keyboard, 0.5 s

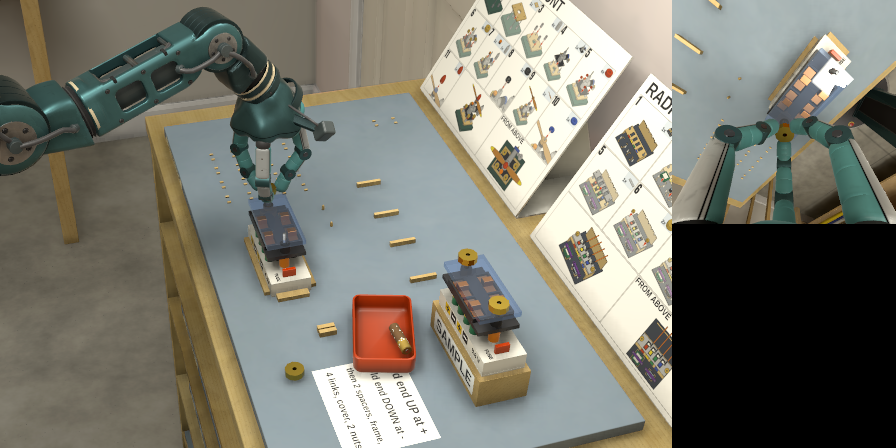R -75 788 1121, 0 100 0, -91 0 -42, 17, tips 0 -16 152, 14 8 152, -16 9 152. Base. Camera 1737, 1 61 80, 100 -2 0

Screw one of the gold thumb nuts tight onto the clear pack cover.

> a1 f7 x15
